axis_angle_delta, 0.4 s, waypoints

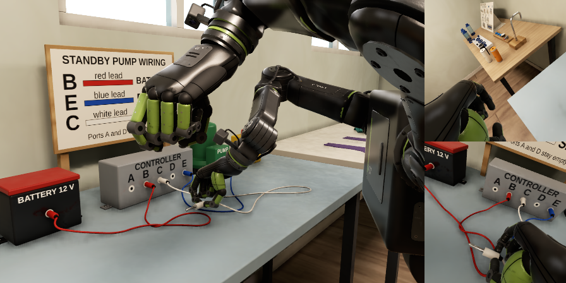R 455 -70 33, 15 28 -95, 86 -52 -2, 1, tips 18 37 105, 19 61 107, 7 45 63, -10 43 56, -22 42 51. L 392 290 253, 11 -8 -99, -58 -82 0, 12, tips 17 -27 106, 18 -66 108, 7 -43 74, -10 -40 66, -21 -39 59. Base. Camera 231 699 352, 25 -95 -19, -97 -25 0

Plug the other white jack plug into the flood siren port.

right position: -2.6 -8.2 2.4; rotation: 0.14 0.14 -0.98 13.6; gripper: 0.0; thumb: 0.0 0.4 -0.2; index: 0.1 -0.4 -0.2; middle: 0.0 0.0 0.0; ring: 0.0 0.1 0.0; little: 0.1 -0.1 0.1
left position: 0.0 -0.1 0.0; rotation: 1.00 -0.07 0.04 0.1; gripper: 1.2; thumb: 0.0 0.0 0.0; index: 0.0 -0.1 0.0; middle: 0.0 -0.1 -0.1; ring: 0.0 0.0 0.0; little: 0.1 0.0 0.0
base: 0.0 0.0 0.0
